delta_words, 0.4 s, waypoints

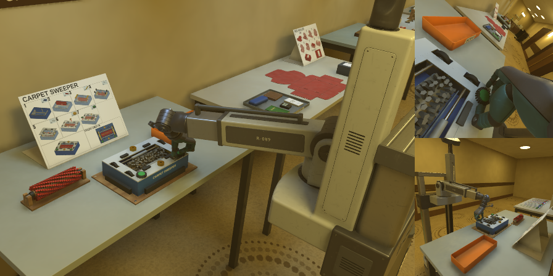R -44 846 1399, -1 100 0, 62 0 79, 24, tips 16 18 106, 17 78 105, 6 36 86, -9 31 78, -18 32 70. Base. Camera 912, 4 48 88, 100 -8 0

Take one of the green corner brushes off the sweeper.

R right 1 down 9 near 1 close 2t500502499i500498500m500500500r500500499l501501500 B500500500
